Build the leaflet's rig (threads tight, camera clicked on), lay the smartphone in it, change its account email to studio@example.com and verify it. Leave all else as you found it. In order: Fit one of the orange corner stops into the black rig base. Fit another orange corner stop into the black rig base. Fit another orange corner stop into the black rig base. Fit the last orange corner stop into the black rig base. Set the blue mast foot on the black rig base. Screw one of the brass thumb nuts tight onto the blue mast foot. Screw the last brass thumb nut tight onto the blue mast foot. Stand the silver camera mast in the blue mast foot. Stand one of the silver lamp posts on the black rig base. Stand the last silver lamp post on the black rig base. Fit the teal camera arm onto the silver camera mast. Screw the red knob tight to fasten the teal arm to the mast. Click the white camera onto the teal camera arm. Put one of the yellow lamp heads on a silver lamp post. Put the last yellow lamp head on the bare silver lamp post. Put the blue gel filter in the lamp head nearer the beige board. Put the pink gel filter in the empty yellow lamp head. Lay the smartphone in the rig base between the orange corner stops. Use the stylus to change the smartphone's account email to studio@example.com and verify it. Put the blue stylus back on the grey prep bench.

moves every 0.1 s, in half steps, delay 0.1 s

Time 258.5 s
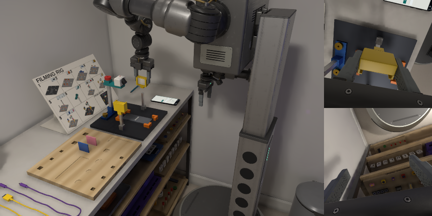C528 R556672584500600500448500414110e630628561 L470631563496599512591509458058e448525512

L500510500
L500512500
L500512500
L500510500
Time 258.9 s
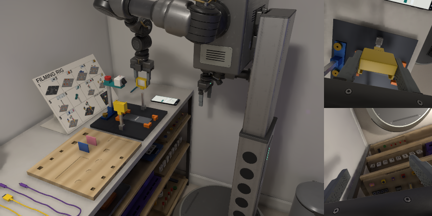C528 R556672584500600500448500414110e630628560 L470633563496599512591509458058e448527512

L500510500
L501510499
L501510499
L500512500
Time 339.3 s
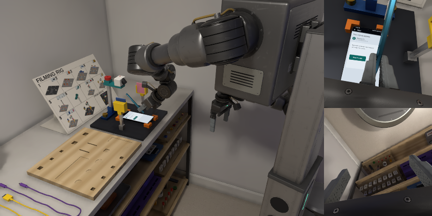C528 R562668512497600503433500426110e637634497 L467661544437569535549500587009e477575479

L523498495495500491500
L507500499
hold
hold
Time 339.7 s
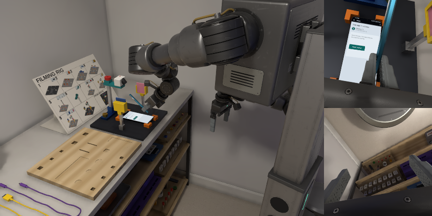C528 R562668512497600503433500426110e637634497 L472661543441574533549500587009e478575479

hold
hold
hold
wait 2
L480500494503500506500
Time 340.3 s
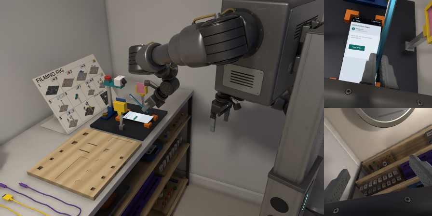C528 R562668512497600503433500426110e637634497 L472661543441573533549500587009e478575479

L461500488507500513500
L445500483510500516500
L438500482511500517500
L447500485508500514500
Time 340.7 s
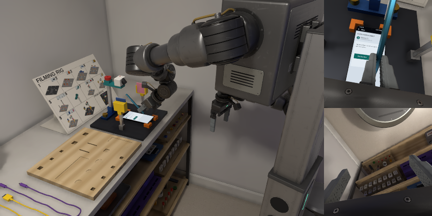C528 R562668512497600502433500426110e637634497 L464661541435567536549500587009e475575477

L462502489505500511500
L482504495
L496508499
L500512500
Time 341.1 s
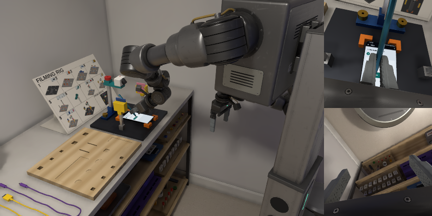C528 R562668512497600503433500426110e637634497 L456661539430560538548500587009e472575474

L500514500
L500500500
L506486500
L521486505497500494500
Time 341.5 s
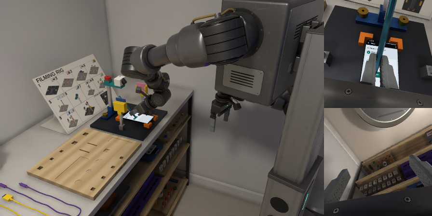C528 R562668512497600503433500426110e637634497 L456663539430560538548500587009e473575474

L538494511495500489500
L555498517492500486500
L562498518490500484500e525500523
L552498514492500486500
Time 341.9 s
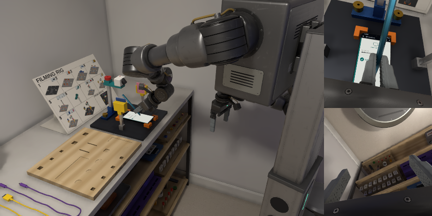C528 R562668512497600503433500426110e637634497 L463661541435566536549500587009e474575476

L538496511495500489500
L518498505
L507500502
hold
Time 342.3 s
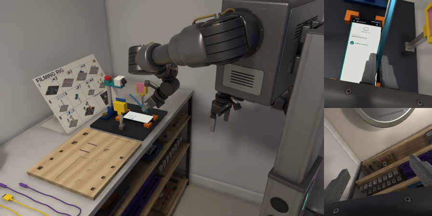C528 R562668512497600503433500426110e637634497 L472660543440573533549500587009e478575479

hold
L500478500
L500454500
L500438503
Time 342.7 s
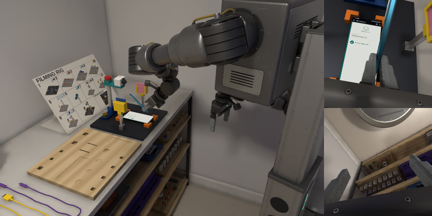C528 R562668512497600502433500426110e637634497 L472659543440573534549500587009e477575479

L503428503e491460511
L504408496e491430520
L506394486e494392528
L501396458e490360524
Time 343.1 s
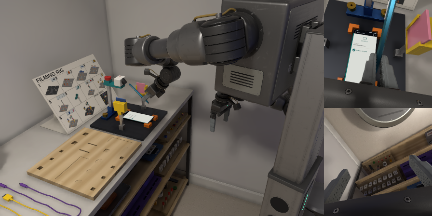C528 R562668512497600502433500426110e637634497 L472643543441573534549499587009e475565481

L497406431e493352513
Re500500500 L492422422e497364500
L490436426e504378496
L491460442e510412496
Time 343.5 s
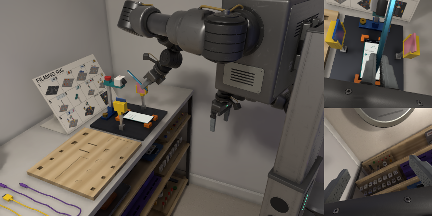C528 R562668512497600503432500426110e637633497 L472623531440572535549499587009e473536484

L494476462e513438499
L495494469e513458502
L495502466e514466503
L492508460e515474505
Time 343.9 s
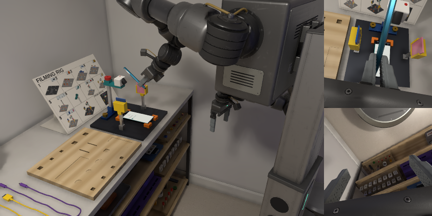C528 R562668512497600502432500426110e637634497 L471617522440573534549500587009e475522483

L491512459
L493508473
hold
hold
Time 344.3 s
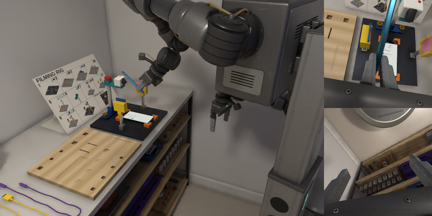C528 R562668512497600503433500426110e637634497 L469619514440573534549500587009e477519483

hold
hold
B503500494
B509500482
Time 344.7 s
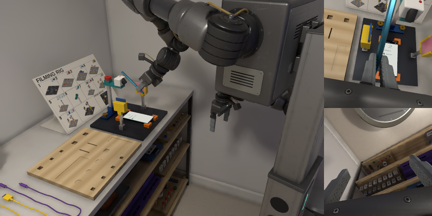C528 R562668512497600502433500426110e637634497 L469619514440573533549500587009e477519483

B516500469
L498504507 B521499458
R500502506 B526499447
L501500504 B530498439
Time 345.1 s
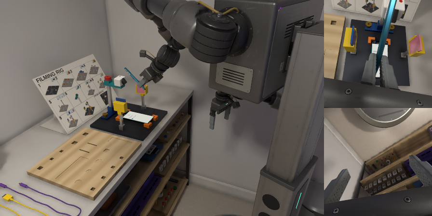C528 R563668518498600503427500432110e636634497 L471619528443573539556500583009e476519497

B534498433
L503500503 B536498429
B538497426
L501500501 B538497423
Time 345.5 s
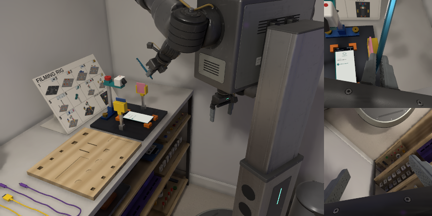C528 R569668533498600503414500448110e636634498 L480619561452573549571500570009e479519530

B537497427
B535498432
B533498436
B529498443
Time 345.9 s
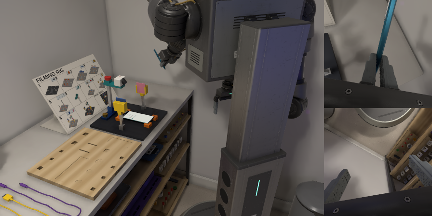C528 R578668549499600503405500469110e636634498 L499619596464573558585500552009e490519565

B524498452
B519499464
L499498496 B512499477
B506499488
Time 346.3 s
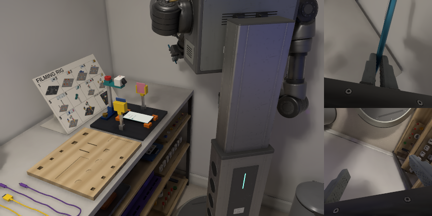C528 R586668557499600503401500484110e635634499 L515619616474573563592500539009e502519587

R496498496 L494498494 B502499491
R497498497 B500499485
B499499478
L504500501 B500499482
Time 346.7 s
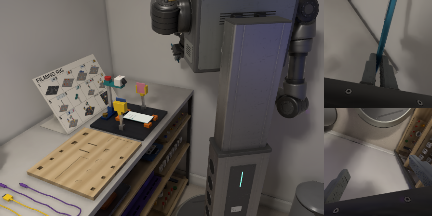C528 R588668558500600504401500488110e635634498 L518619619476573564594500535009e505519591

hold
hold
hold
hold
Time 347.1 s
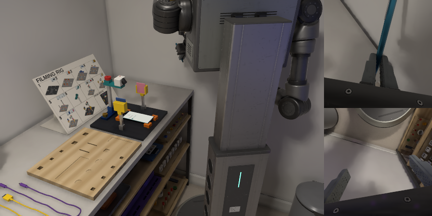C528 R591668557500600504400500491110e636634496 L524619621478573565595500532009e508519593

hold
hold
hold
hold
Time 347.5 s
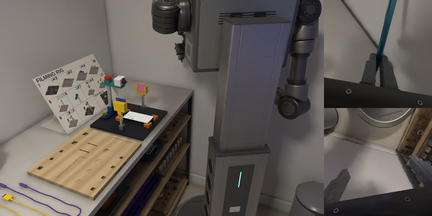C528 R591668557500600504400500491110e636634496 L523619621478573565595500532009e508519593

hold
hold
L507488496 B500500500
L509480495497502500500
